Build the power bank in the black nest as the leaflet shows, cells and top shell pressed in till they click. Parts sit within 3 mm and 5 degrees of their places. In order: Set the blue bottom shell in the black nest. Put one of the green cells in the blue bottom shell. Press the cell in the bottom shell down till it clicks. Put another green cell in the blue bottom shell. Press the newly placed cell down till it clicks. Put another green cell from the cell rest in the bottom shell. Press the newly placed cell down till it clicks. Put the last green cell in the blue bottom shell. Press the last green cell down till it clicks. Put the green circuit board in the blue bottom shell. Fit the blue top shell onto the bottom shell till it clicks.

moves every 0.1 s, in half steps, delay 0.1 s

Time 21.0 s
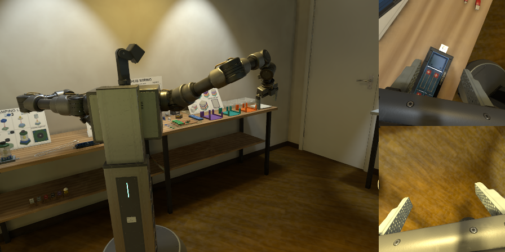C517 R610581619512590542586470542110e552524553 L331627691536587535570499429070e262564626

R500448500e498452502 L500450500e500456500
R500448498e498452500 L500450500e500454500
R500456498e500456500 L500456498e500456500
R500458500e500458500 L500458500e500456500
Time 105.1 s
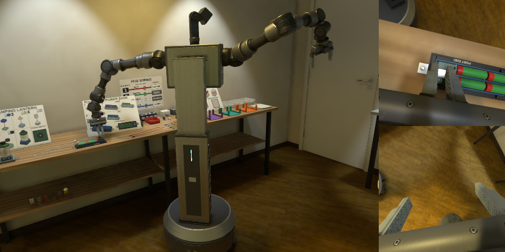C517 R704532665523590537594470516110e630476617 L337646695525589461416500446014e357530732

L500514498
L500510500
L500508502
L500508500
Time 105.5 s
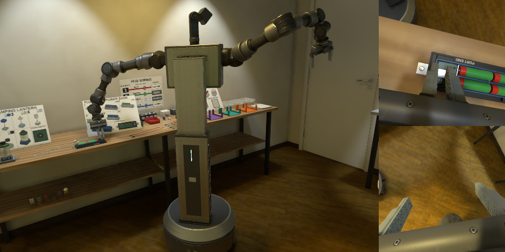C517 R704532665523590537594470516110e630476617 L337650695525589462416500446014e357532732

hold
L500502500
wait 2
L500502500500500500518
hold
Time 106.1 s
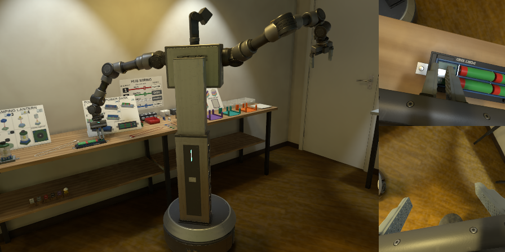C517 R704532665523590537594470516110e630476617 L337650695525589462416500446014e357533733

hold
hold
hold
hold
L500490500
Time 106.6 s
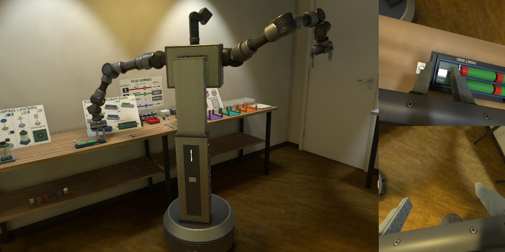C517 R704532665523590537594470516110e630476617 L337650695525589462416500446032e357533733

L500470500500504500500
L510450508500514500500
L528436521500526500500
Re500500500 L549438536500536500500e493412481
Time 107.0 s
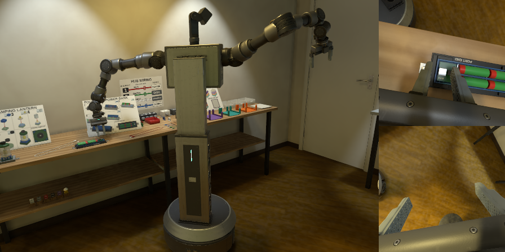C517 R704532665523590537594469516110e630476617 L340641697521589460411500455032e355521730

L563450546500540498500
L570466552498540498500
L576480560498540498500
L576488560498540500500
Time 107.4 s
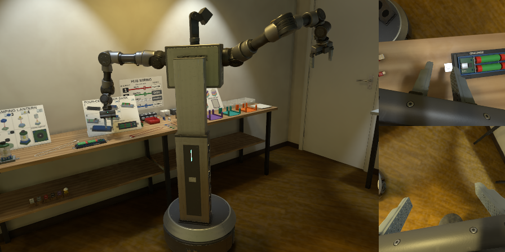C517 R704532665523590537594470516110e630476617 L354633708509589455402500482032e355510728

L576494560500540500500
L578498559500540498500
L580500561498540498500
L578502561498538500500
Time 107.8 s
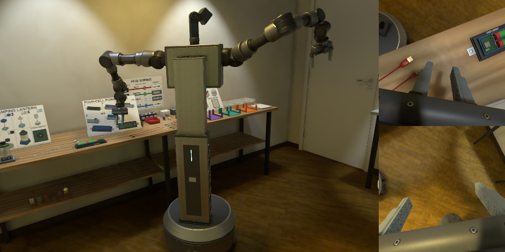C517 R704532665523590537594470516110e630476617 L370632721495589454401501512032e356515732

L576502560500538500500
L578502561500540500500
L578502561498540500500
L571502556498536500500e537576569
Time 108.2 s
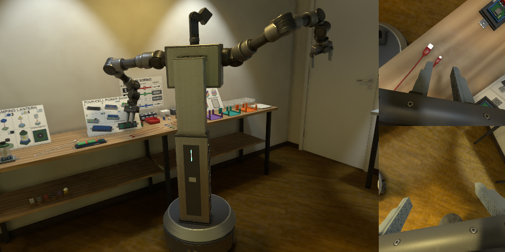C517 R704532665523590537594470516110e630476617 L385632733482589457408501539032e359530742

L564502549500530500500e542554574
L554502543500526500500e547532581
L557502545498528500500e556518598
L564502551498534500500e575512614
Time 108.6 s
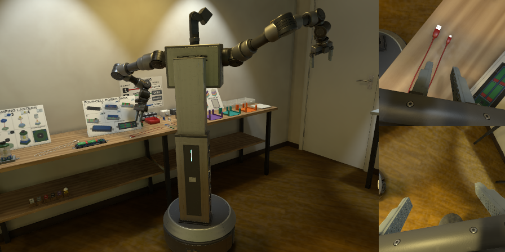C517 R704532665523590537594470516110e630476617 L398633743474589462418501558032e369538759

L570498561500538502500e593506621
L575498566500538502500e606504617
L579500565500538500500e618494611
L581500565500540500500e629484605
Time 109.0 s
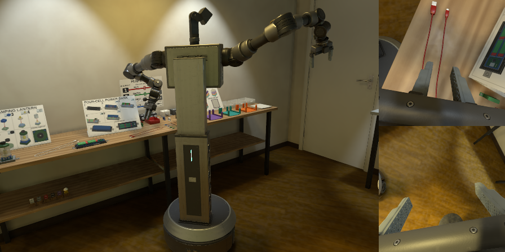C517 R704532665523590537594470516110e630476617 L413632757464588471438500578032e390538783

L577498565500540500500e639470595
L577498565500540500500e640464580
L577498565500540500500e637466563
L577498567500540500500e617480542
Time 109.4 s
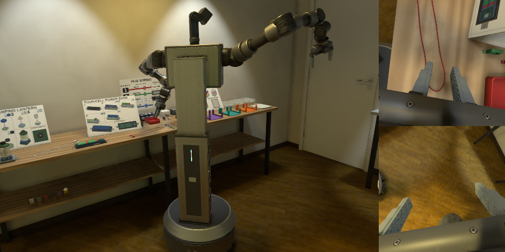C517 R704532665523590537594470516110e630476617 L429632771456588483463500593032e418532801

L577498565500540500500e605488528
L579500565500538500500e607486521
L579498567500540500500e611476517
L579498567500540500500e597480509
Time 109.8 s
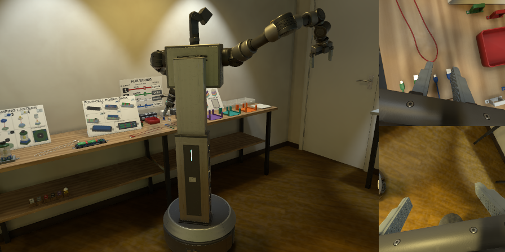C517 R704532665523590537594470516110e630477617 L446632785453588495491500600032e441528806

L581498567500540500500e586486503
L581498565500540500500
L579498565502538500500
L579498567502540500500
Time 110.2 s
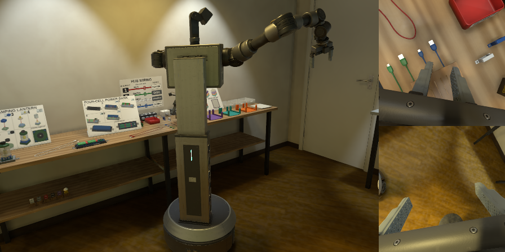C517 R704532665523590537594470516110e630476617 L463631799453588509519501598032e458526806

L581498567500540500500
L581496567500540500500
L583496566502540500500
L581496565502540500500
